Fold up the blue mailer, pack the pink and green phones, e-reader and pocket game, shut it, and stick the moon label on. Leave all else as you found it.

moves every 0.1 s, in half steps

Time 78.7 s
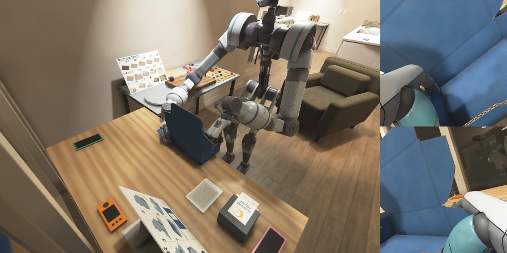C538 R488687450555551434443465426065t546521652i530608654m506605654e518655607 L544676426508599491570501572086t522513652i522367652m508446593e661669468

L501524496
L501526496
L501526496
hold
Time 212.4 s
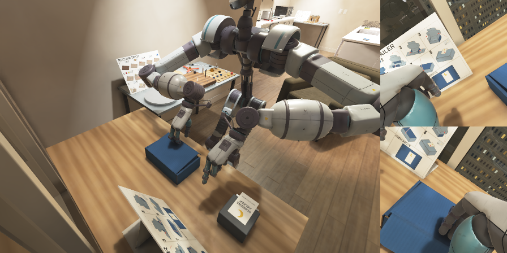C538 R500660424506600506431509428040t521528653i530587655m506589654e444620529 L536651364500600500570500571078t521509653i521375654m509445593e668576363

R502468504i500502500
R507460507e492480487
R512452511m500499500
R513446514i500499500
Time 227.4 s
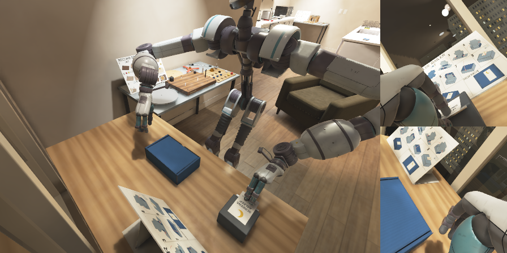C538 R454647430500600501475501403040t521528653i530588655m506588654e433596567 L571668345456577453553564556005t522456653i530431654m506429655e699572382

L501500498t501493498i500506498
Lm500504498
L500500500t500494499i500507498
L500500500t500493498i499508497m501504498
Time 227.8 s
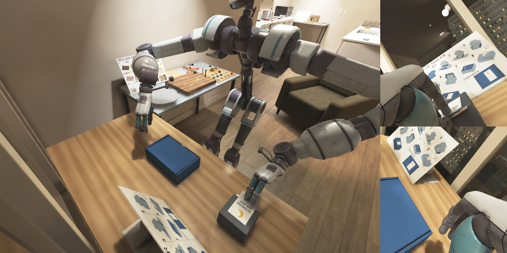C538 R454647430500600501475501403040t521528653i530588655m506588654e433596567 L571667345456577453553564556002t522453652i530431654m505430654e699571382

Lt500493498i499509497
Lt500492498i499510497m501505499
Lt501492497i500510496
L500500500t501491497i500511496
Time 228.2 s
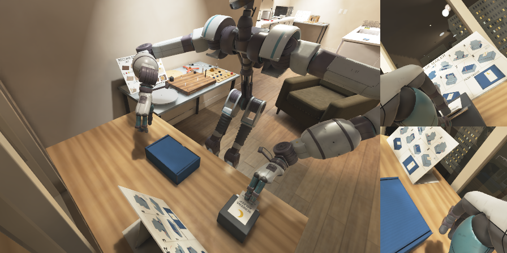C538 R454647430500600501475501403040t521528653i530588655m506588654e433596567 L571667345456577453552564556000t522452652i529432654m506431654e699571382

L498498499t501490497m500504498
L498494499t501489497i500511496m500504498
L499488497t501488496i499513495m500505498
L498482496t501487496i499514495m500506498
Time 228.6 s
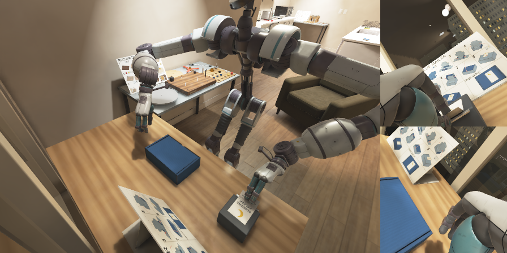C538 R454647430500600501475501403040t521528653i530588655m506588654e433596567 L571665344456577454553564556000t522450652i529434654m506433654e700571383

L497474498t501487495i499514494
L497472498t502486495i500514494m500506497
L496470495t502484494i500515494m500506497
L496464492t502484494m500507497
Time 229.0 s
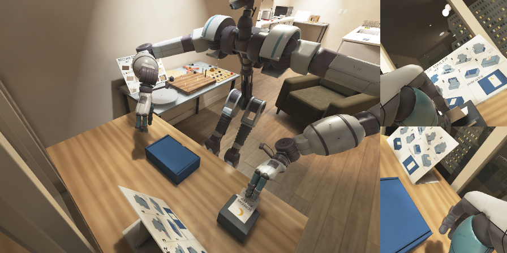C538 R454647430500600501475501403040t521528653i530588655m506588654e433596567 L570659343456577454553564556000t522450651i530435654m505433654e702568384

L491456492
L491452492
L491450492
L493448493
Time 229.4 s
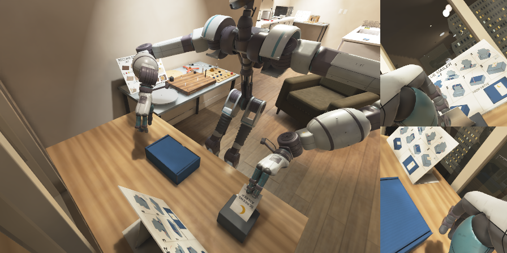C538 R454647430500600501475501403040t521528653i530588655m506588654e433596567 L569651342456577454553564556000t522450651i530436654m505434654e704565386

L491448492
L495460494
L498480496
hold
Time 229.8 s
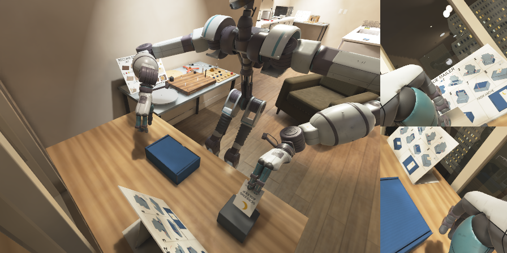C538 R454647430500600501475501403040t521528653i530588655m506588654e433596567 L567642340456577454553564556000t522450651i530436654m505434654e706562388

hold
Rt500502500i500498500m500498500 L480482530499500502500
Rt500505500i500494500m500495500 L455466561
L427472578499498502500
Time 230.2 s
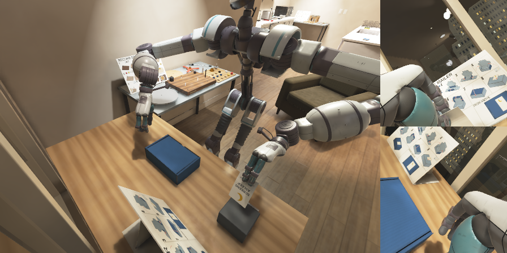C538 R454646430500600501475501403033t521531653i530585655m506585654e433596567 L562638348456576453552564556000t522450651i530436654m505434654e705563387

Rt500504500i500494500m500495500 L407490579499498502500i499515494
Rt500504500i500494500m500495500 L397504579501498503500e402566427
Rt500504500i500494500m500495500 L398504578499498504500e385566428
Rt500504500i500494500m500495500 L397500579498498503500e374568430
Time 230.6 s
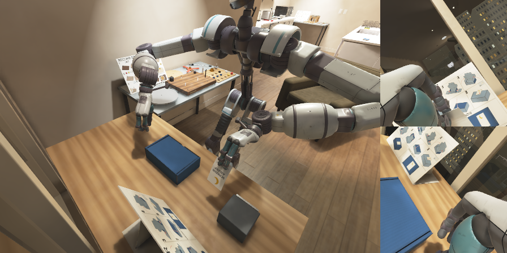C538 R454647430500600501475501403022t521536653i530577655m506579654e433596567 L540638365454575452550566556000t522450652i532436654m505434654e687576373

Rt500504500i500494500m500495500 L399504583499498502500e365576438
Rt500504500i500494500m500495500 L397500582499498502500e357576450
Rt500504500m500495500 L398500580499498502500e352574461
Rt500504500m500495500 L397502579499498504500e346572473
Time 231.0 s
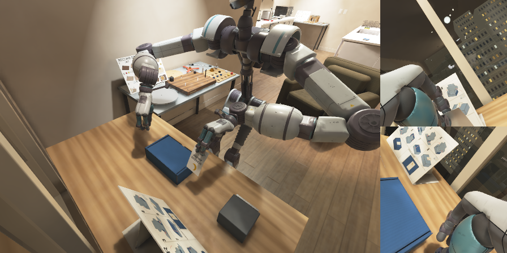C538 R454646430500600501475501403011t522541653i530571655m506573655e433596567 L519638382454574451548567557000t522450652i532436654m505434654e657592362

Rt500504500 L398504580e343570484
Rt500502500m500499500 L399500579499498502500e344566497
Rt500504499i500497499m500498499 L401502580499498502500e345562510
Rt500501500i500500499m500499500 L398502580498498503500e347556521
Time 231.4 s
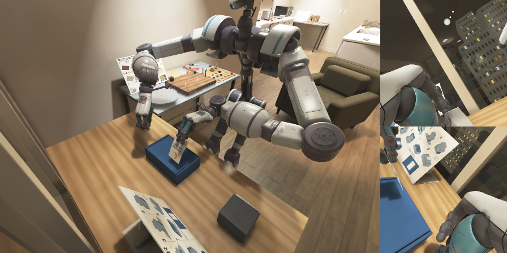C538 R454647430500600501475501403004t522545653i530569654m506570654e433596567 L498638399453573451546568557000t522450652i532436654m505434654e624606361

R503502495500496500500t500502500i500499500 L403508577e357552530
R513510467500474500500t500505498i500497499m500499499 L427522559501500503500e399544530
R523518438501452498500t501510497i499494498m500497498 L456536535501500503500e444534525
R529520420500440500500t500500501i500502500m500501500 L481546514e480526518
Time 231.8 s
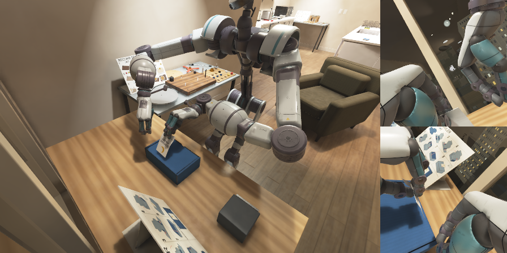C538 R456649424500600501493501400000t522549651i530566653m506568653e433597560 L484642410453572450544569557000t522450652i532436654m505434654e601615367

R530520414498438499500 L498548503t500486495i497513494m501506497e501522513
R530522418498438499500 L508544506499500502500t500490497i497510495m501505498e508520510
R530522426498442499500 L512534511498500503500e509518508
R534518448498462499500 L514528515495502504500i500509496e508518510
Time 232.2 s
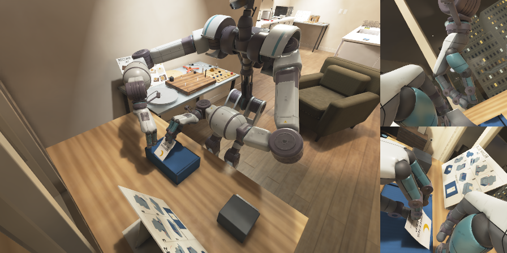C538 R464653405500600501540501409004t522546654i530570654m506570654e433599541 L485652412451571449543570556000t521452652i529437653m506434654e602620370

R540520474498484499500 L516526516495502504500t502488496e506518509
R543518491500496500500 L516524516495500504500e503518509
R546516497 L514526515497500505500e503518509
R540518498 L513530514497500505500e505518511
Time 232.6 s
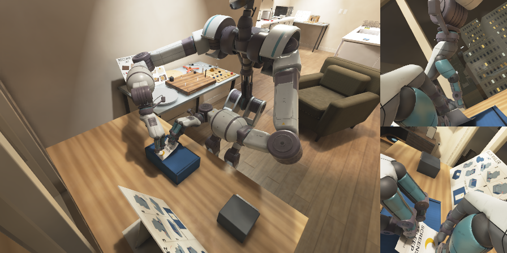C538 R473657403500600501544501410004t522546654i530570654m506570654e434602535 L489657415449567447541574554000t521452652i530437653m506434654e603624372

R534524499 L510528510e503516509
R525526503 L505516506497500501500
R517528507
R507516507
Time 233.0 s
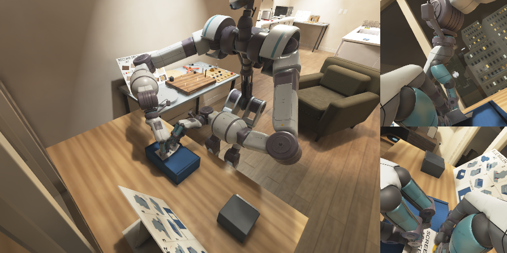C538 R477662403500600501544501410004t522546654i530570654m506570654e435605534 L490660416448566446540575553000t521452652i530437653m506434654e603626373

hold
R500500500
hold
hold
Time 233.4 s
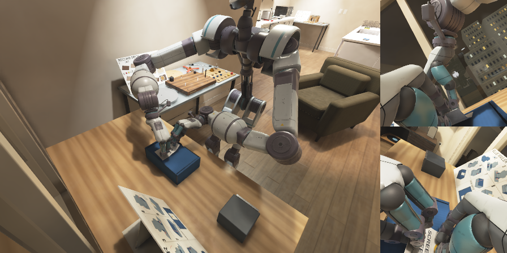C538 R478663404500600501544501410004t522546654i530570654m506570654e436605535 L490660416448566446540575553000t521452652i530437653m506434654e603626373

hold
hold
R498498499
hold
hold
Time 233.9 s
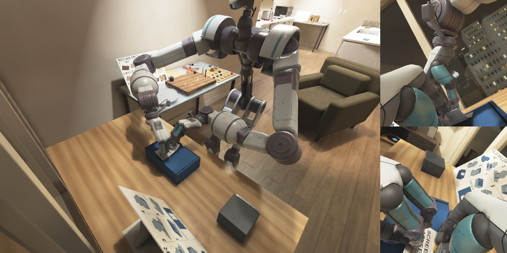C538 R477663404500600501544501410004t522546654i530570654m506570654e436605535 L489660416448566446540575553000t521452652i530437653m506434654e603626373

hold
R500506500
R500514500
R502522501
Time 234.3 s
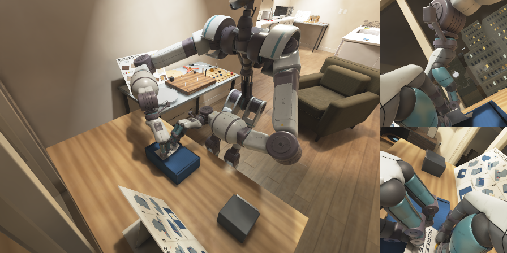C538 R477664404500600501544501410004t522546654i530570654m506570654e436606535 L489660416448566446540575553000t521452652i530437653m506434654e603626373

R502522501
R500520500
R500518500
R500514500t499500499
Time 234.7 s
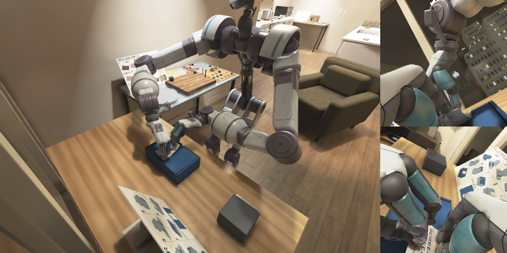C538 R478666404500600501544501410003t522546653i530570654m506570654e436607534 L490660416448566446540575553000t521452652i530437653m506434654e603626373

R500512500 Lt502485495i499510496m501505497
Rt499499500 Lt503484494i499511495
R499510502i500500501 Lt503483494i499512495m501506497
Rt500502499i499500500
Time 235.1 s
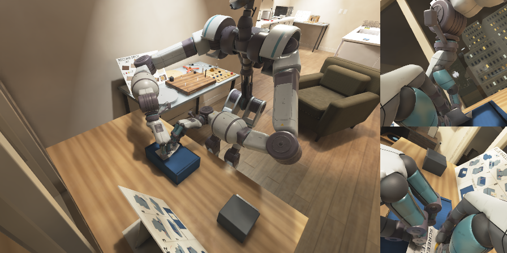C538 R478666404500600501544501410004t521546653i530570654m506570654e436607534 L490660416448566446540575553000t522451652i530437654m506434654e603626373

Rt500506498i500498499m500499499
Rt501507498i500497499m500498499
R497508501t501507499 L500500500t501492498i499506498m500503499
R499508502500500500500t501506499i500496499m500498500 Lt499500500i499500500m499500500
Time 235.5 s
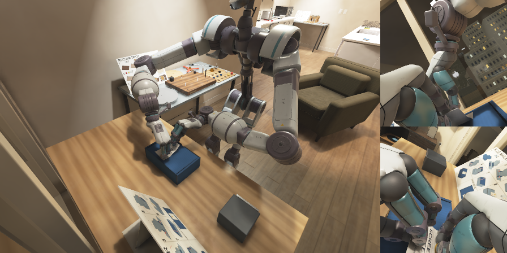C538 R478666403500600500544500410000t522552652i530568654m506568653e436607535 L490660416448566446540575553000t522452652i530437654m506434654e603626373

Rt499494502i500502501m500502501 Lt500501500i500499500m500499500
R498510503i500503501
Rm500502501 Lt500501500i501499500m501499500
Rt500494501i500504501 Li500499500m500498500
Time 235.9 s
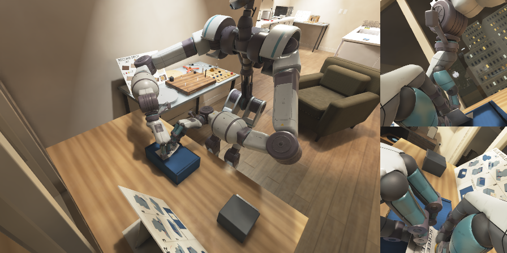C538 R478666404500600500544500410000t522550652i530568654m506569654e436607535 L490660416448566446540575553000t522453653i531435654m507432654e603626373

Rt500494501m500501501 Lt500505500i500495500m500495500
Rt500493502 Lt500511500i500488500m500490500
Ri500504502 L498502499t500513500
Rt499494502m500502501 L495502497t500511500i499492501m499495500
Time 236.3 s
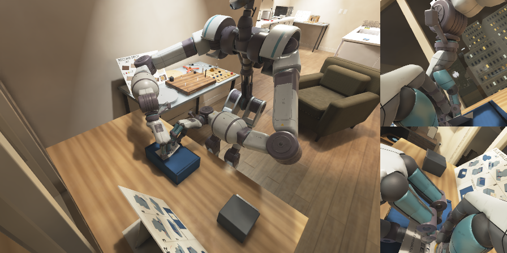C538 R478666404500600500544500410001t522547653i530569654m506569654e436607535 L490660416448566446540575553020t521465653i531424654m507423654e603626373

Ri500504501 L496504499499498502500t501507500m499498500
Rt499494501 L501504503
R497510501i500505501 L505504506
L506502509t502500501e510514507
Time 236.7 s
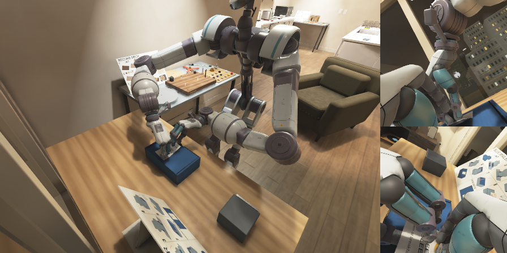C538 R478666403500600500544500410005t522545653i530571655m506570654e436607535 L490661416448565445539576552027t522469653i530422655m506422654e603627374

L509502511t501499501e516520511
R498510503i500503501 L513500514t501498501e518524513
L513500516t500498500e520522514
L513500516t499498500e520524514
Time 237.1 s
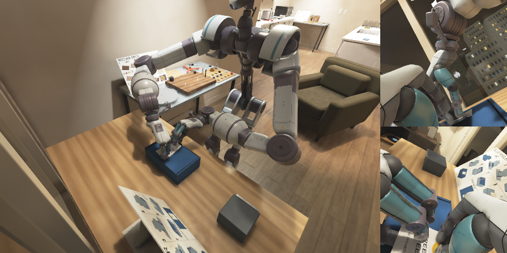C538 R478666404500600500544500410008t522543654i530572655m506571655e436607535 L492661419448565445539575553024t522466654i530422655m506422654e606631376

R497510501t499499501 L517496517t499498500e520522514
Rt499500501i500501501 L519498515t499497500e521524515
L534504518t500497500e545534524
Rt498500500m500499500 L565518526e586556540
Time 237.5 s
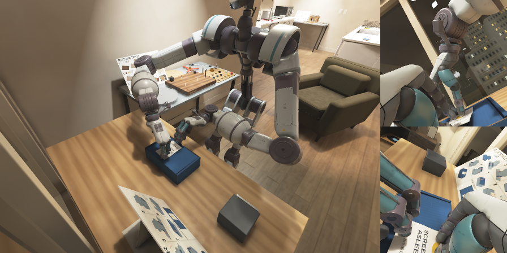C538 R478666404501600500544500410007t522544654i530571656m506571655e436607535 L498661423448566445540575553021t522463654i530422655m506422654e612637380

Rt498501500 L584532529e604554543
Ri500500499 L581542527
Rt498501499 L555548516
R497510501t498502499 L524556504
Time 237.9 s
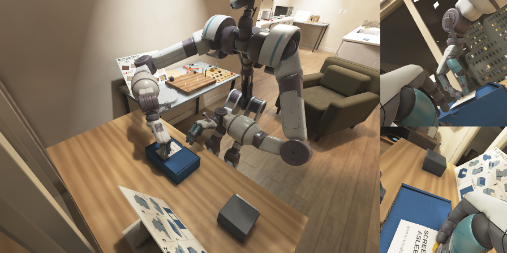C538 R478666404500600500544500410006t521544654i530571655m506570655e436607535 L512668427448565445539575553020t522463654i530422655m506422654e630645387

Ri500499500 L501552496e505508506
Rt499502499 L491544492
R498510499 L488528489
Rt498502499 L487516486
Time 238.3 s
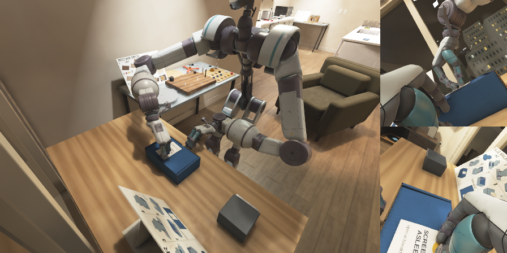C538 R478666404500600501544500410005t521544653i530570655m506570654e436607535 L511678426448565445539576553020t522463654i530422655m506422654e630646388

Rt499503499m500501500 L491508489
Rt499503499
L498500499
hold
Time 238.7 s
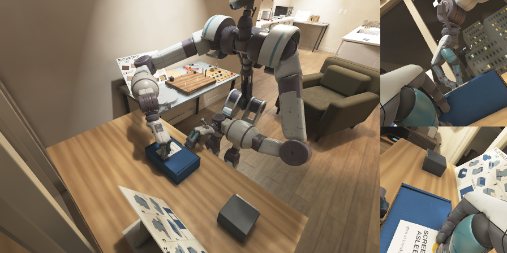C538 R478666404500600500544500410003t520546653i530569654m506570654e436607535 L510678425448565445539575553020t522463654i530422655m506422654e630646388

hold
R497510501t500501500
R492510497i500501500
R484508489
R487508494
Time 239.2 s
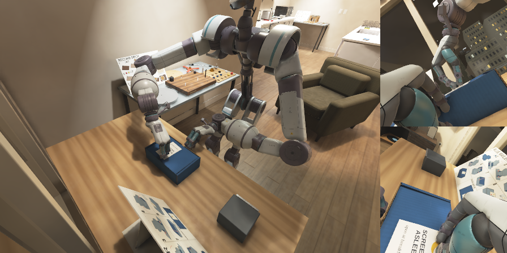C538 R477666403500600500544500410002t522547653i530569654m506570654e436607534 L510678425448565445539575553020t522463654i530422655m506422654e630646388

R505508511t499499501i500502501m499502501
R522508528
R532508534
R534508536t501498500
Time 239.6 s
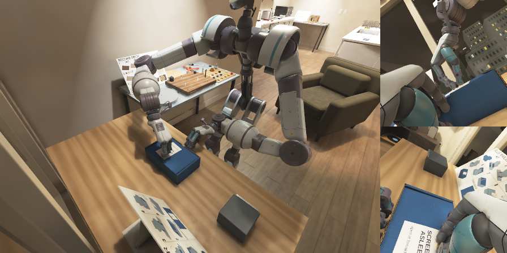C538 R480666406500600500544500410003t520547653i530571655m505571654e436608537 L510678425448565445539575553020t522463654i530422655m506422654e630646388

R530508533
R530508533t502498500m501500500
R532506534t501499500
R531506536i501500500m501499500
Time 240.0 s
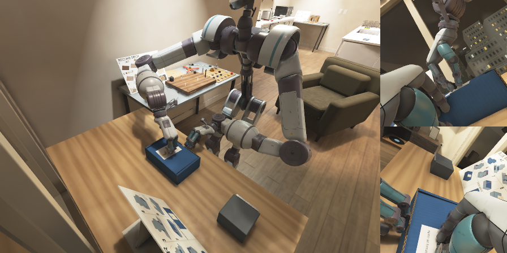C538 R485666412500600500544500410005t522545653i530571655m506571655e436609542 L510678425448565445539575553020t522463654i530422655m506422654e630646388

R529506535
R532506534m500499500
R532506534
R525506527i499500500
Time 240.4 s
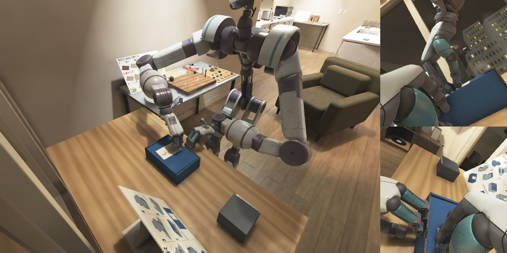C538 R493667420500600500544500410004t522545653i531570655m506570655e437610547 L510678425448565445539575553020t522463654i530422655m506422654e630646388

hold
R502504504500500500500 Lm501499501
Rm499501500
Lm500499500
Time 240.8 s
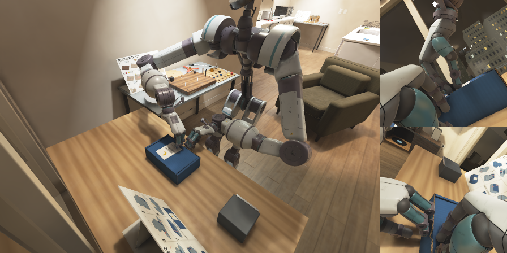C538 R494667422500600500544500410004t522545653i530570655m506570654e437610548 L510678425448565445539575553020t522463654i530422655m506422655e630646388

R500504500
hold
R500502500t499496500i500504499m500505500 L505498506t500502499i500497499m500497500
R500498500t499492500i500508499m500510500 L517496517t500505499i500494499m500492500
R500494500t499487500i500513499m500515500 L535490512t500509500i500491500m500490500e522492496
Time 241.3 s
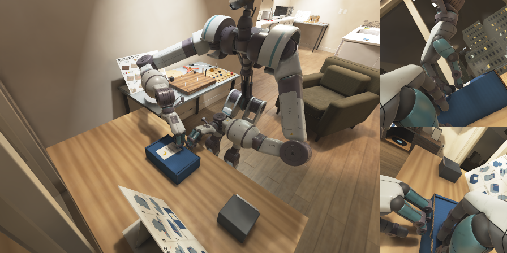C538 R494667422500600500544500410016t521540653i530576654m505577654e437610548 L513678427448566445539575553028t522466653i530418654m506417654e631647389

R500490500t500486500i500511501m501512501 L552482488i500492500m500493500e544472479
R499472502t501489500i500510501m501509500 L563476458e566452468
R501446503 L568476440i500498500e582440462
R486426513t500498500m500502500 L569474431e588428461
